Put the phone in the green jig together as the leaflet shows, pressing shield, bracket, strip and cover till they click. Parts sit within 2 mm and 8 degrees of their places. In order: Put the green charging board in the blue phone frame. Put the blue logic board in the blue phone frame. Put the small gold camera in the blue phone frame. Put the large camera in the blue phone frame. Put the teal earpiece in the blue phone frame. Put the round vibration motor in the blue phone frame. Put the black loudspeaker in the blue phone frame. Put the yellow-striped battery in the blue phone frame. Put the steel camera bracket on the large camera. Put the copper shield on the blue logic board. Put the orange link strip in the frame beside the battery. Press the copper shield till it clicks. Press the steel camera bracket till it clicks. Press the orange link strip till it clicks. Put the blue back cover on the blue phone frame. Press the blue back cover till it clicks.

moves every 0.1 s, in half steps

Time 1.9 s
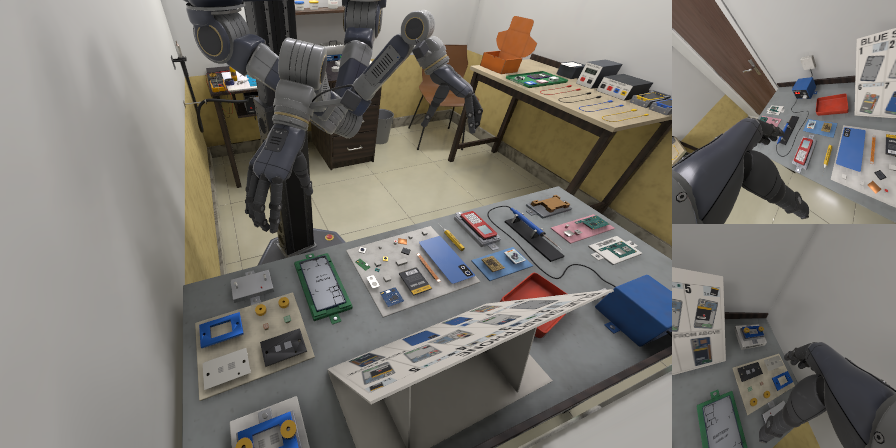C542 R483585358508600495451500413096t515488623i521606624m504606625r487607622l472604602e496578448 L575582437499599485407505537096t515512623i521394624m504394625r487393622l472396602e508594472

R498498502 L498498502
hold
R500492496500500496500
R504484490502500492500 L500500502
R504474482502500488500e516460476
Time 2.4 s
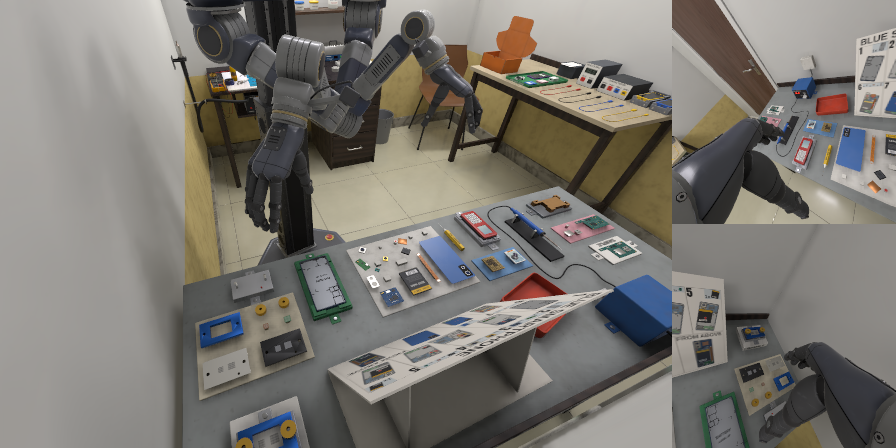C542 R483584357510599496451501413096t515488623i521606624m504606625r487607622l472604602e497576446 L575582437499599485407505537096t515512623i521394624m504394625r487393622l472396602e508594472

R504462474502500484500e518444468
R506450468502498480500e516432458
R504438464500498476500e514420454
R500426460498498474500e509414452
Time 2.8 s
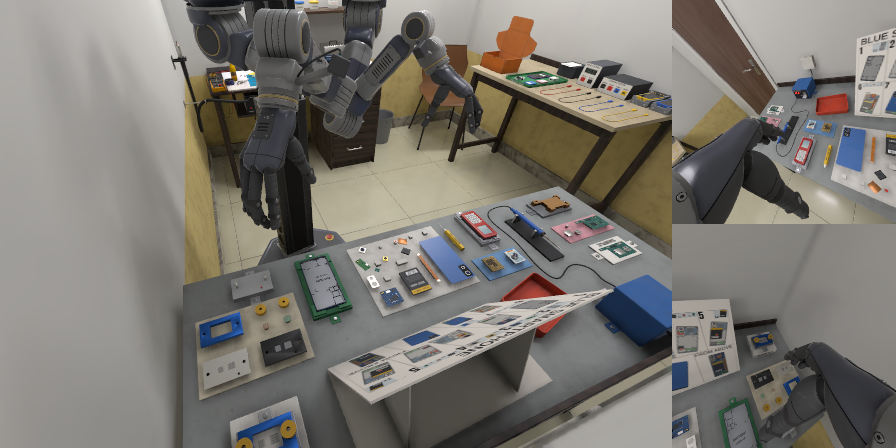C542 R485573350526597498453511413096t515488623i521606624m504606625r487607622l472604602e501561438 L575582437499599485407505537096t515512623i521394624m504394625r487393622l472396602e508594472

R494416460496496472500e501410450
R490408462494494472500e493410452
R486404464492494474500e488412460
R484406470490494478500e482414466
